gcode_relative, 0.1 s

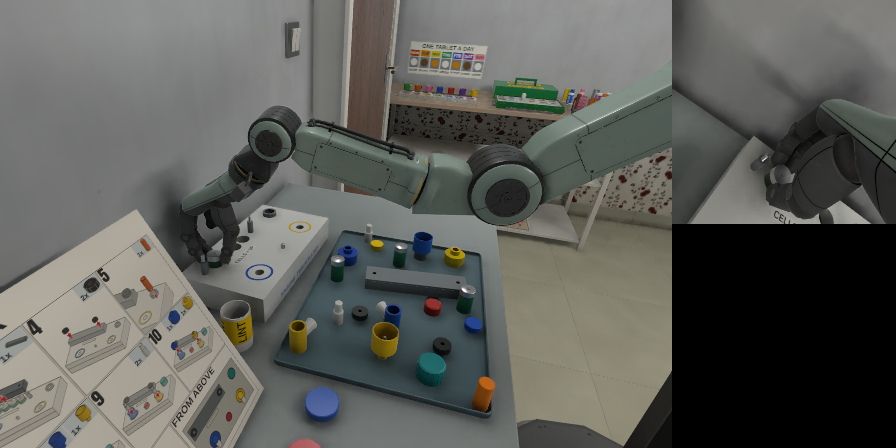R 868 -9 881, 0 0 -100, 99 -16 0, 23, tips 19 35 149, 31 77 150, 8 77 150, -14 51 67. Base. Camera 581 572 1291, 10 -87 -49, -99 -13 4

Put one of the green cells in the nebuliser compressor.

G91 G1 X0.0 Y0.0 Z0.0 A0.0 B0.0 C0.0 S35.3
M100 (ring) 0.0 0.0 2.0
